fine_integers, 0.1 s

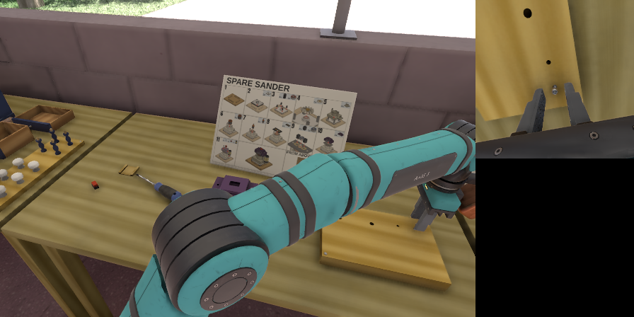R 739 -548 905, 0 0 -100, 98 17 0, 29. Camera 138 -315 1434, 73 32 -60, 41 -91 1
73859,-54773,90492,-20185,-24036,30,2859

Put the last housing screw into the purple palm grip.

73872,-54745,89746,-20185,-24036,27,2859
